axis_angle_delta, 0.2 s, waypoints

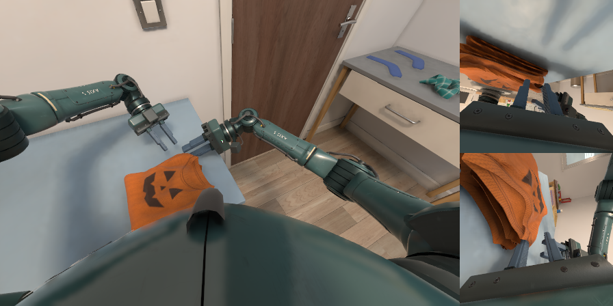R 441 86 80, -26 92 -31, -10 29 95, 32. L 483 154 77, -55 -51 -66, 68 -73 0, 27. Base. Head -6 52. Camera 104 -8 485, 62 -6 -78, -10 -99 0

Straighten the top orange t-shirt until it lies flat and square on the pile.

right position: 0.0 0.0 0.0; rotation: -0.99 0.10 0.00 0.5; gripper: 0.0
base: 0.0 0.0 0.0
